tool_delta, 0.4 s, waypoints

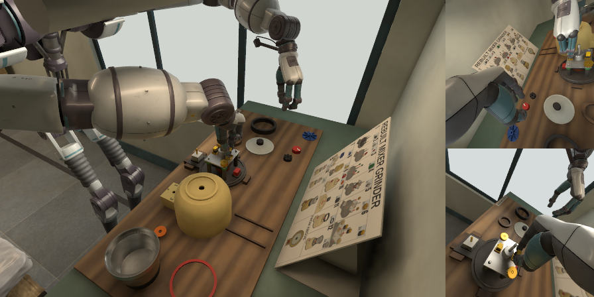R 14 496 631, 0 100 0, 52 0 85, 3, tips 21 41 153, 24 72 155, 9 56 78. L 220 432 813, 0 100 1, -27 -1 96, 27, tips 21 -34 153, 34 -81 155, 9 -82 154. Base. Camera 629, -1 62 78, 100 2 0

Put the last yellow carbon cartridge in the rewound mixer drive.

R500498501499500505497t501512497i502488496m500500500 L500500501t500500501i500500500m500500500 B500500500
